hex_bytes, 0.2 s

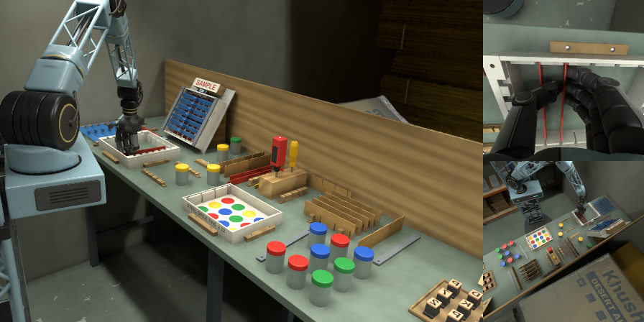R -451 636 1650, -6 100 6, -65 -8 76, 0, tips 0 -11 176, 30 11 178, 0 11 178, -30 11 178. Base. Camera 672, 2 37 93, 100 -6 0

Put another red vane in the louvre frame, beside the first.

7FD7FC8087F27F3800FFF800800800800800800800800800800800800800800800
